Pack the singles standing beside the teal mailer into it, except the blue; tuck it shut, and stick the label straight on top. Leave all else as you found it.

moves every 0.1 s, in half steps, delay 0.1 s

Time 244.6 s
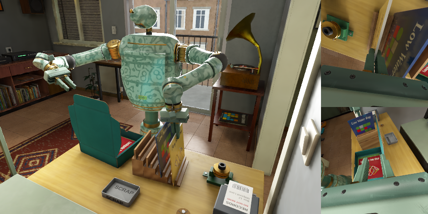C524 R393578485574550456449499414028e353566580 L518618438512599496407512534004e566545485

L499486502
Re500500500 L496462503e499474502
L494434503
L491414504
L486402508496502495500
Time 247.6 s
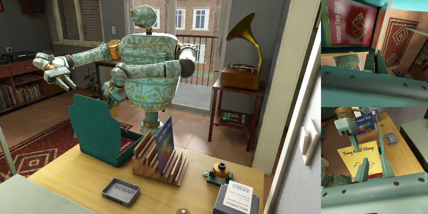C524 R393578485574550456449499414028e353566580 L435605487460589524424454546004e529551481

hold
L493520496
L485544494
L486558497501500503500
L493562501
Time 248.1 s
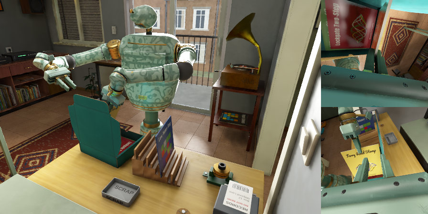C524 R393578485574550456449499414028e353566580 L432611486460588524425453546004e527554481

L499550502
L501532503
L501516503
hold
hold
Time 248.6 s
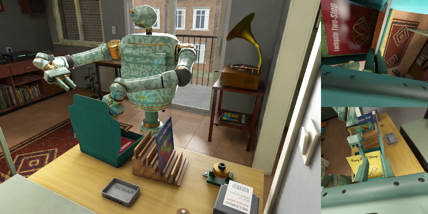C524 R393578485574550456449499414028e353566580 L432621486459588524425452546004e525561483

hold
L519514490499500497524
L538532477498500495500
L553552470497500494500
L553558470497500494500
L549564472497500494500
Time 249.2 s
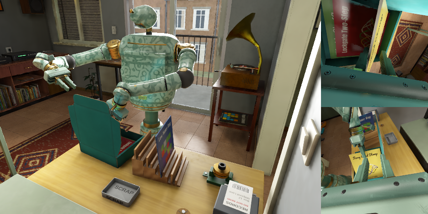C524 R393578485574550456449499414028e353566580 L438627482462589523424455546028e530564483

L543566476496500495500
L535566482
L527562485496500498500
L520558488495500493500
R501500498 L513554493492500486500
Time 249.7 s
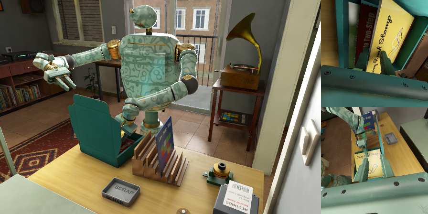C524 R393578485574550456449499414028e353566580 L449645476465591521422459548028e535573485

R507508483 L506550497488498480500
R514516467 L504538497486498476500
R522522455 L506508497489500483500
R527524451502500501500 L506480497494500490500e493472492
R532524458 L501480510492500489500
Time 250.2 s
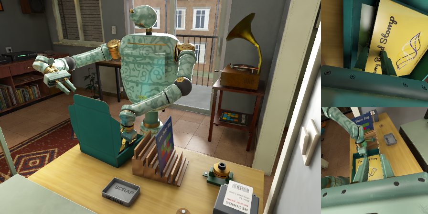C524 R395581479574550456449499414028e355568574 L451656475479597512417476550028e528575486

R532522470 L492494523489500483500
R528520481 L483508532488500480500
R524518486 L480512532488500480500
R515510490 L488508521492500486500
R506502497
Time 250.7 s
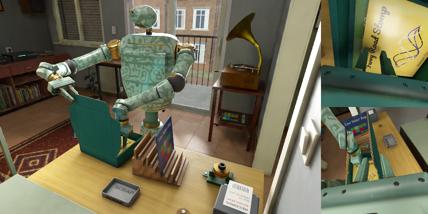C524 R403587470574551456449500414028e360571566 L449655480494600503415494551028e518570487

hold
hold
hold
hold
R499500502 L499500502
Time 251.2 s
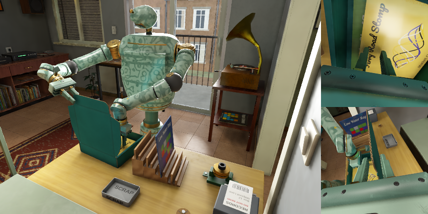C524 R404588470574551456449500414028e360571565 L448655481497600502414496552028e516570487

R499500502
R499498502
hold
hold
hold
R500500500500500500481 L501514498
